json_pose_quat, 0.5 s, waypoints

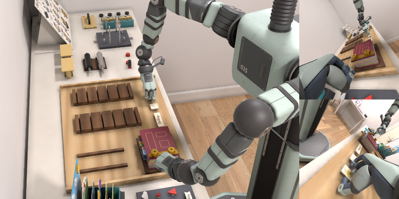R 254 -448 17, -1 1 -100, 26 97 0, 21, tips 13 16 90, 14 63 91, 5 37 62, -8 34 56. L 427 14 100, -21 -32 -92, -30 92 -25, 0, tips 18 -37 68, 14 -40 105, 5 -36 63, -8 -34 56. Base. Camera 905 812 1087, -36 -71 -60, -89 45 1
{"right": {"position": [0.254, -0.448, 0.017], "rotation": [0.003, -0.129, -0.992, -0.003], "gripper": 0.021, "thumb": [0.013, 0.016, 0.090], "index": [0.014, 0.063, 0.091], "middle": [0.005, 0.037, 0.062], "ring": [-0.008, 0.034, 0.056]}, "left": {"position": [0.427, 0.014, 0.100], "rotation": [0.128, 0.137, -0.971, 0.146], "gripper": 0.000, "thumb": [0.018, -0.037, 0.068], "index": [0.014, -0.040, 0.105], "middle": [0.005, -0.036, 0.063], "ring": [-0.008, -0.034, 0.056]}, "base": [0.000, 0.000, 0.000]}

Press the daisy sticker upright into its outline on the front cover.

{"right": {"gripper": 0.011, "thumb": [0.014, 0.021, 0.090], "index": [0.014, 0.053, 0.091], "middle": [0.005, 0.036, 0.062]}, "left": {"thumb": [0.019, -0.037, 0.068], "index": [0.014, -0.041, 0.105]}}
